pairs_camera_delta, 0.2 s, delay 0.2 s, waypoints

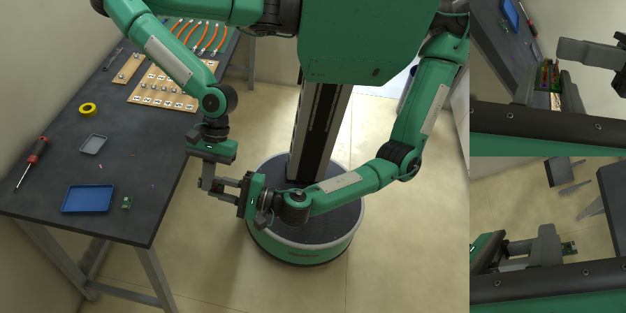R -68 69 843, -15 93 34, -95 -24 21, 0. L -52 75 881, -95 -23 21, 15 -93 -35, 29. Camera 1679, 0 -65 -76

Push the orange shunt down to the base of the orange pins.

R: position x=+2 y=-1 z=+6 rotation rx=+0.2 ry=-0.2 rz=-0.5 | L: position x=+0 y=+0 z=-1 rotation rx=-0.1 ry=+0.1 rz=+0.0 grip=-29
